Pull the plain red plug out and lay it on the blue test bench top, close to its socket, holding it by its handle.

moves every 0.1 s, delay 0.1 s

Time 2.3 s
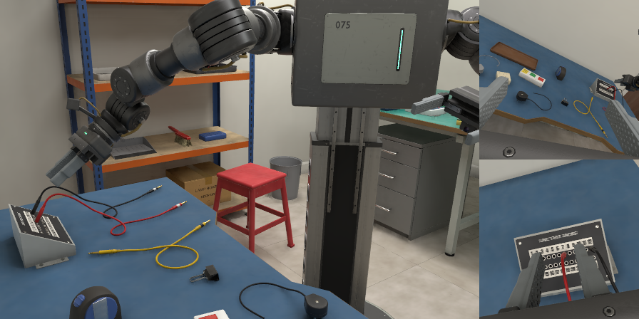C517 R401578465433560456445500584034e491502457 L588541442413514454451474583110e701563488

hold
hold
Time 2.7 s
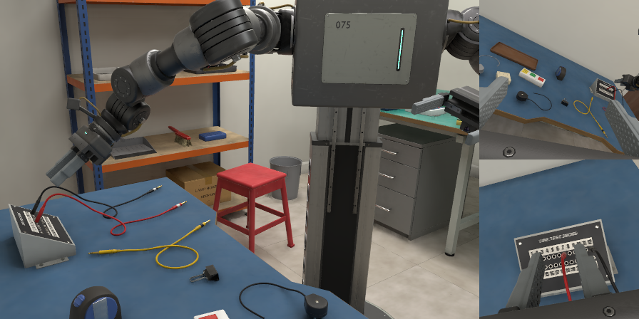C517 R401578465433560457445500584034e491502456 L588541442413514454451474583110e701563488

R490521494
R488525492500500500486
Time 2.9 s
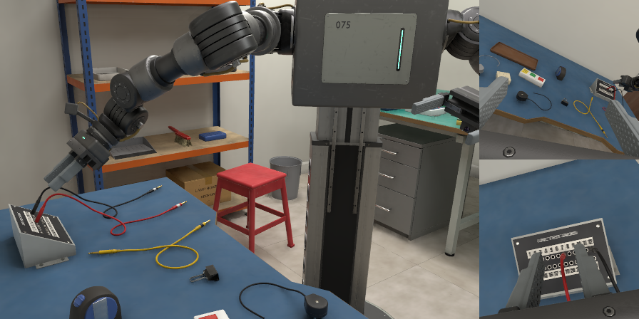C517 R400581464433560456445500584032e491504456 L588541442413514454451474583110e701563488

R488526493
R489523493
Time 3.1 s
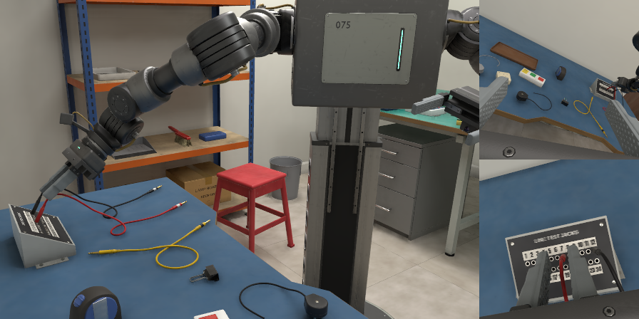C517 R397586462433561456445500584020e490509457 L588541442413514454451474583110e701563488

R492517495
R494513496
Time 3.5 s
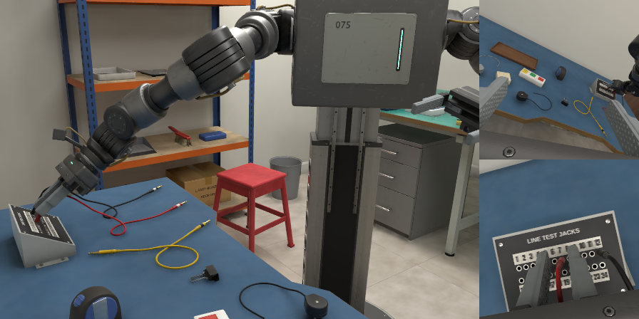C517 R394593460433561456445500584020e488515458 L588541442413514454451474583110e701563488

hold
R499502500
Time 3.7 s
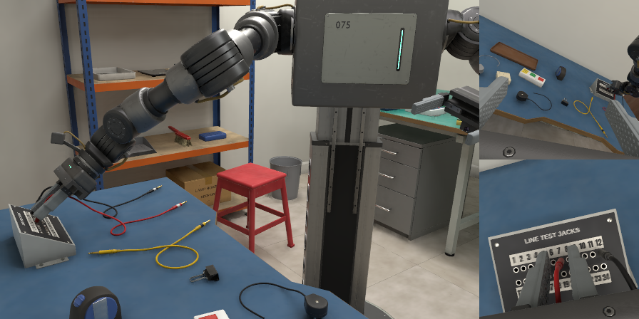C517 R393595460433561457445500584020e487517458 L588541442413514454451474583110e701563488

hold
R500500500500500500480
hold
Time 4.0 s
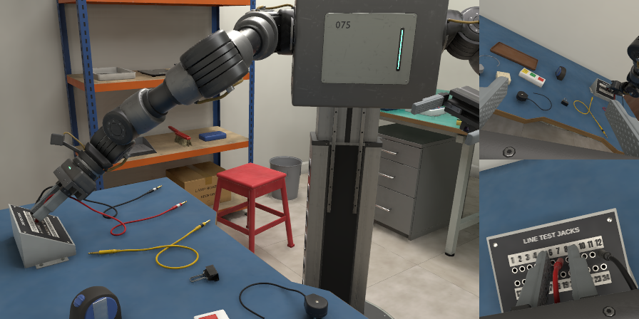C517 R393595460433561457445500584020e487517458 L588541442413514454451474583110e701563488

hold
hold
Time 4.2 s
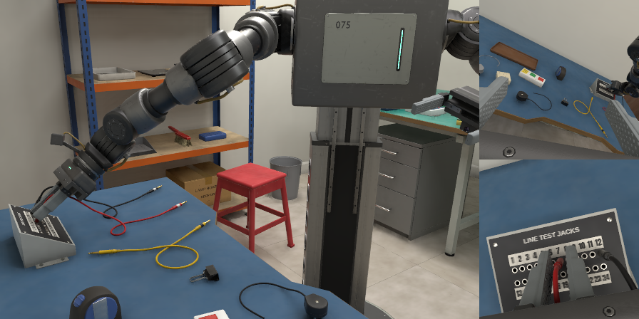C517 R393595460433561457445500584009e487517458 L588541442413514454451474583110e701563488

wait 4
R501497501
R503494502
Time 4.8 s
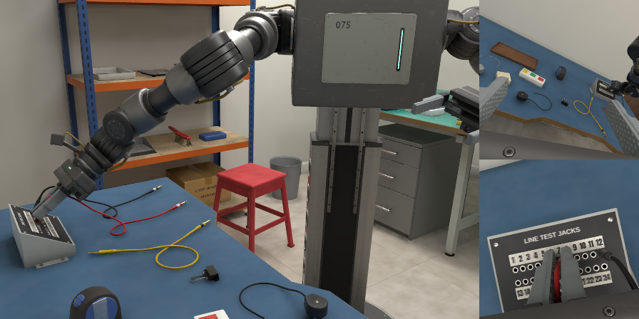C517 R393595460433561456445500584006e487517458 L588541442413514454451474583110e701563488

R505490503
R507486505
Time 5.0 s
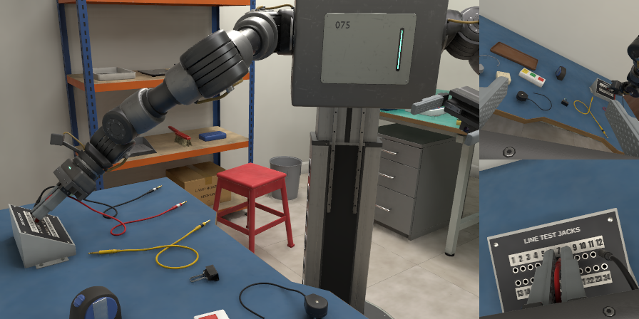C517 R393595460434561457445500584006e487517458 L587541441413515454451474583110e701563488

R509482506
R509481506
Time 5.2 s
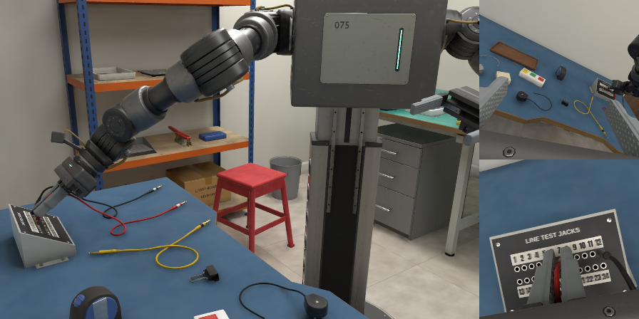C517 R394593460434561457445500584006e488515458 L587541441413515454451474583110e701563488

R505490503
hold
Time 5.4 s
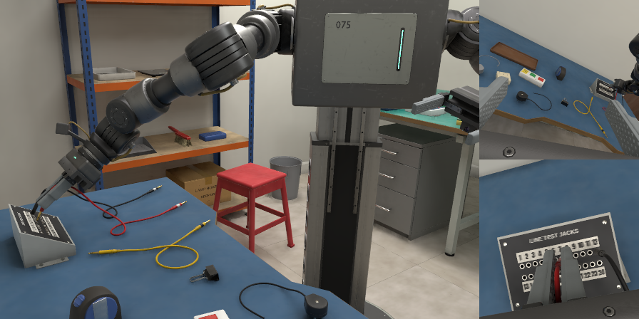C517 R396589462433560457446500584006e490513457 L588541442413514454452474584110e701563488

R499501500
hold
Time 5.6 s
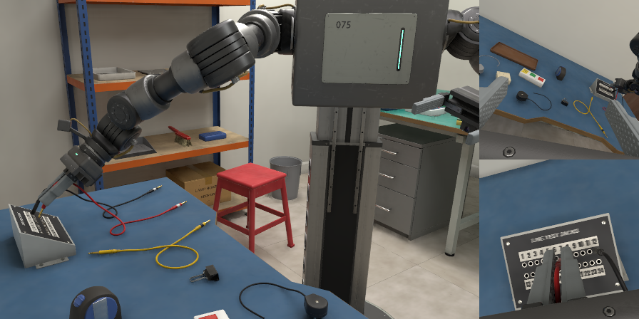C517 R396588462433561457445500584006e490512457 L588541442413514454452474583110e701563488

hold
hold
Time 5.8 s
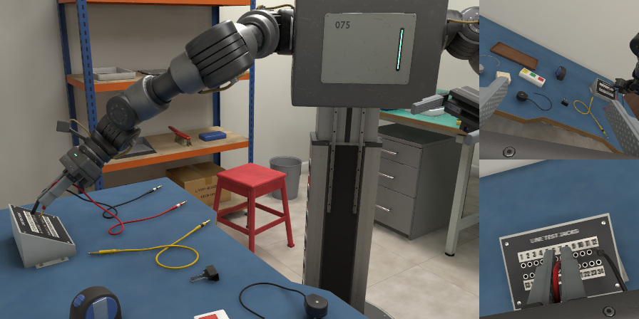C517 R396589462433561457445500584006e490512457 L587541442413514454451474583110e701563488

hold
R508497501500502501509e508493498
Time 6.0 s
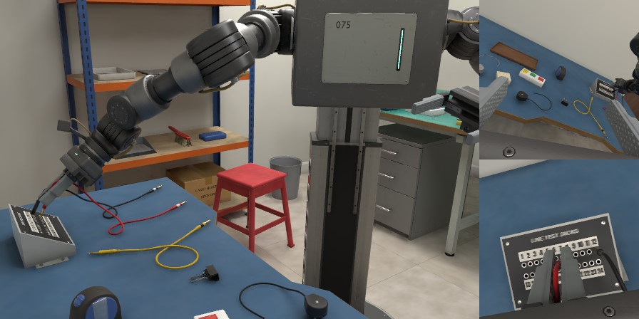C517 R396588462433560457445500584006e490512457 L588541442413514454452474583110e701563488

R518495501499504502500
R530498500498506503500e541504492
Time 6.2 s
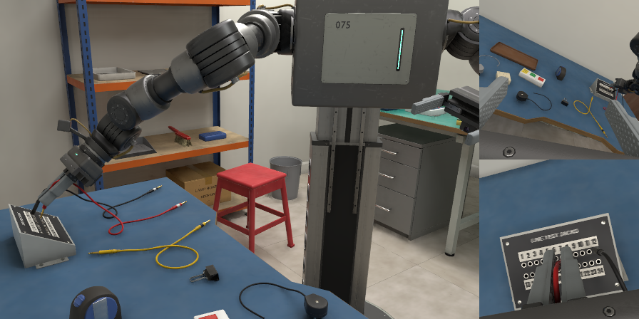C517 R397588462433560457446500584006e491511457 L587541442413514454451474583110e701563488

R536505499498508505500e559525494
R537517498498509505509e562539499
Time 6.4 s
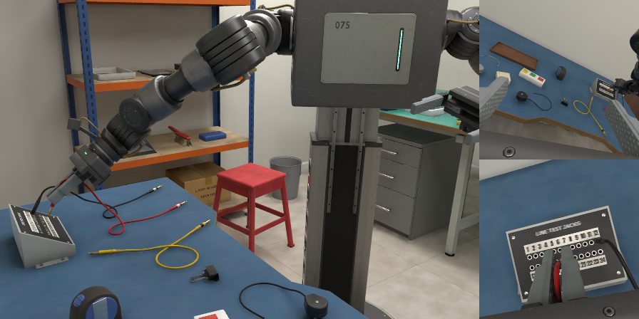C517 R402587462430559459449500586007e498511455 L587541442413514454451474584110e701563488

R531525498497509505500e553540504
R522529500497507504500e534537507
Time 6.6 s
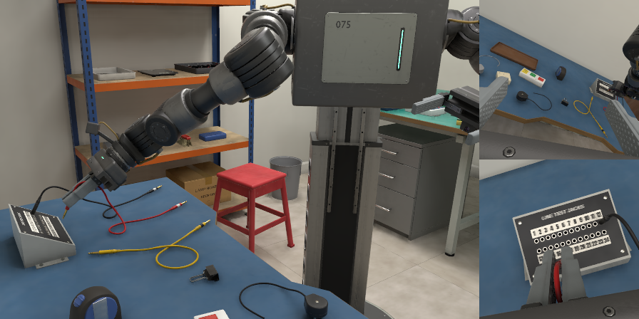C517 R410590462426556463454499589007e510518455 L588541442413514454451474583110e701563489

R512527501498504503500e519529507
R506523502e508523506
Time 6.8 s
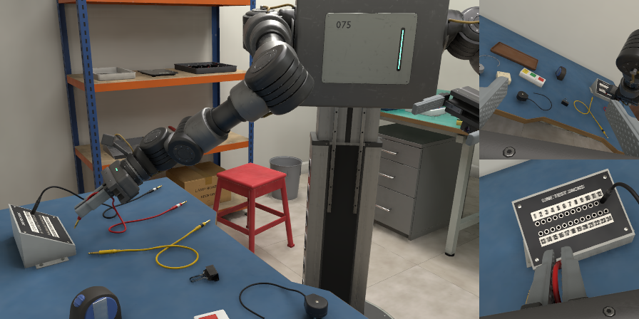C517 R415595462422553465459500591007e518525456 L588541442413514454451474583110e701563488

R503517501500500501500e503516505
R505512502
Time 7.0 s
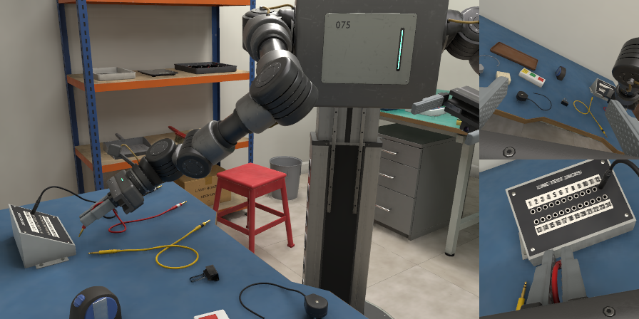C517 R416600462421552466461500592007e520530457 L588541442413514454452474583110e701563488

R506508502
R507508503
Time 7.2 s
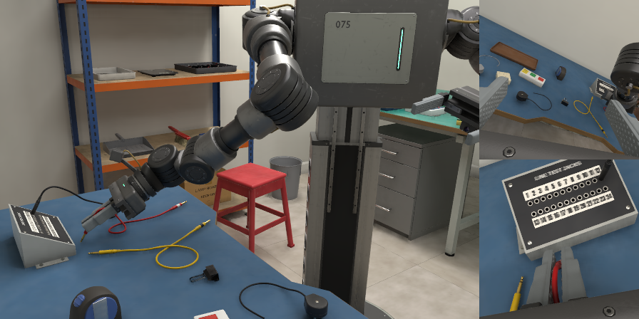C517 R417603462421551466461500592007e520532458 L588541442413514454451474583110e701563489

R508509503
R508510504500500499509
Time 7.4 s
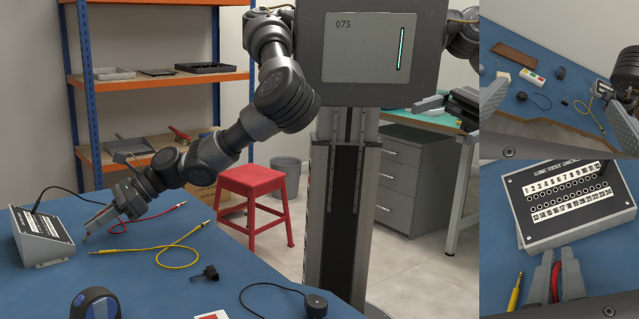C517 R418604463421551466460500592008e522534459 L588541442413514454451474583110e701563489

R506510503
R505511502
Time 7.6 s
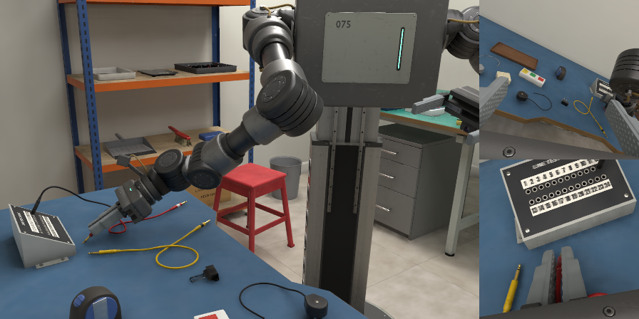C517 R420606464421551466460500592008e523536460 L588541442413514454451474583110e701563489

R504509501
R502505501
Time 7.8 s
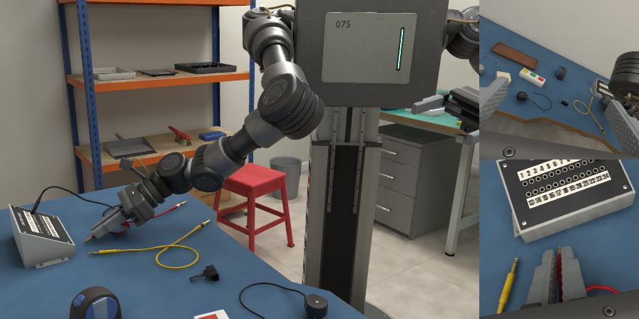C517 R421608464421551466460500592008e524537460 L588541442413514454451474583110e701563489

hold
hold
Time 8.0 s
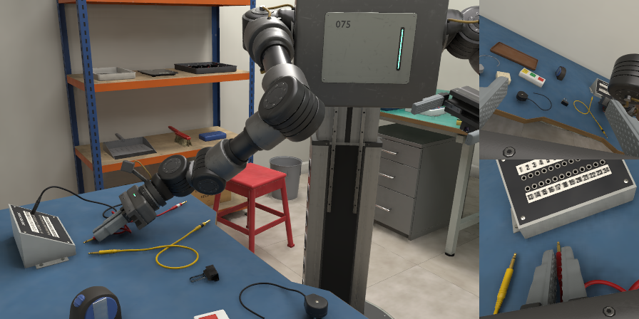C517 R422609464421551466460500592008e524538461 L588541442413514454451474583110e701563489

hold
R500500501500501500526
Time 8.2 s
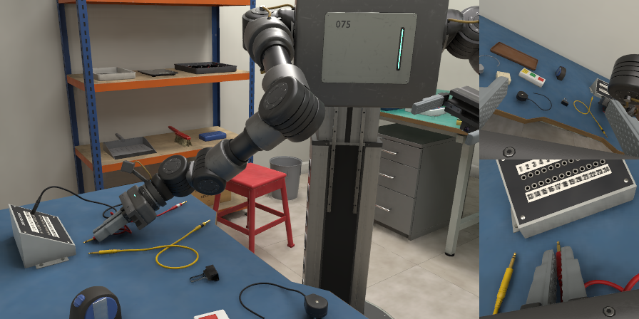C517 R422609464421551466460500592007e524538461 L588541442413514454451474583110e701563489

hold
R500500500
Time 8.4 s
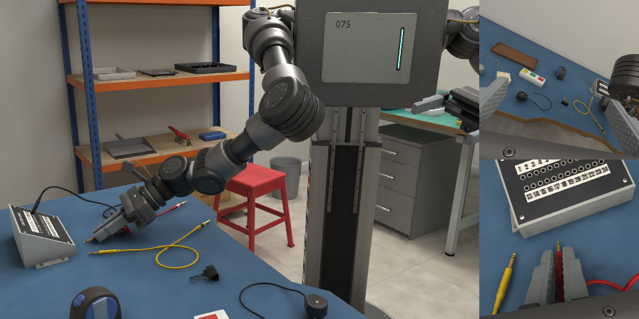C517 R422609464421551466461500592017e524538461 L588541442413514454451474583110e701563489

hold
R500498500
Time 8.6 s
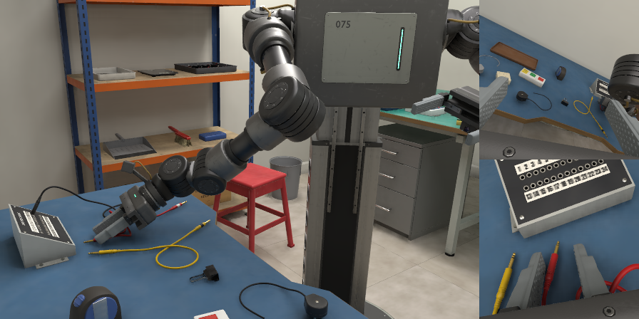C517 R422609464421551467461500592033e524538461 L588541442413514454451474583110e701563489

R500491500501499499500
R501481500501499498516
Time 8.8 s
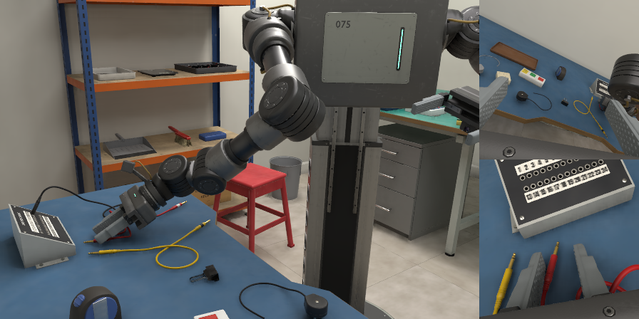C517 R422609464421552467461500592033e524538461 L588541442413514454452474583110e701563489

R503466501502500496500e499462488
R505455502502500495538e497444485
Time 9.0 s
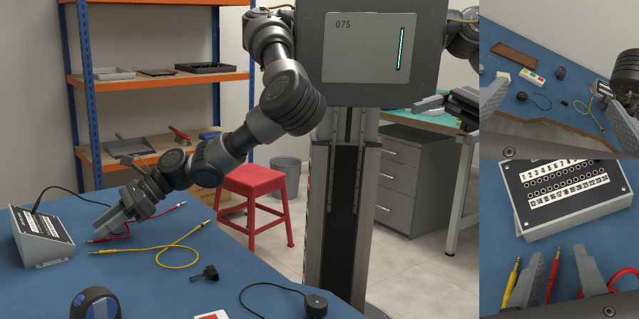C517 R422605464422553466460500592039e524535459 L588541442413514454451474583110e701563489

R507449503502500495500e493432486
R508451504502500495519e493432491
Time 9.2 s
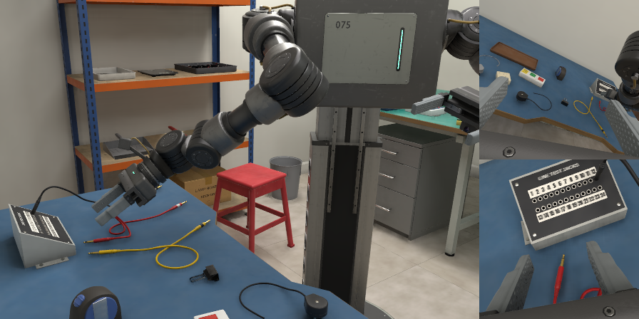C517 R423595465424556467460500592068e524525457 L588541442413514454452474583110e701563488

R508461503502500495500
R505473502502500496500
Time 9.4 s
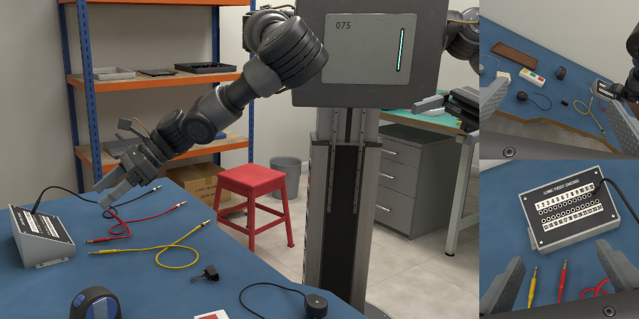C517 R425585466426559468460500592080e523511454 L588541442413514454452474583110e701563488

R503487501
hold
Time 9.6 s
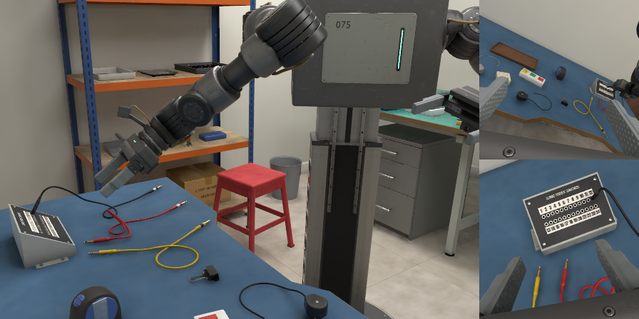C517 R426580466427561469460500592080e522502454 L588541442413514454452474584110e701563488

hold
hold
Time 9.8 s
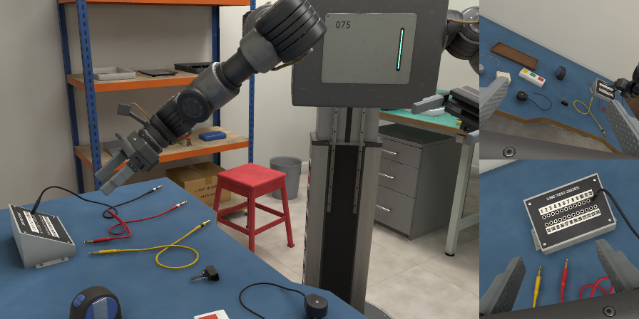C517 R426580466428561469460500592080e521500454 L588541442413514454451474583110e701563488

hold
hold
